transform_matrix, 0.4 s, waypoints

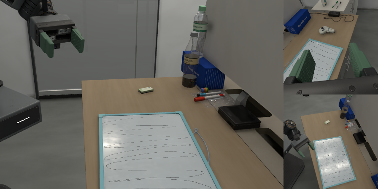R 410 110 321, 90 -31 -32, -33 -95 0, 66. Camera 953 -383 532, -49 76 -42, 83 56 4
matrix: 0.300 -0.325 0.897 0.410 -0.102 -0.946 -0.309 0.110 0.949 0.001 -0.317 0.321; gripper: 0.066

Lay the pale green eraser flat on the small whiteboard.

matrix: 0.529 0.057 0.847 0.408 0.099 -0.995 0.005 0.220 0.843 0.081 -0.532 0.291
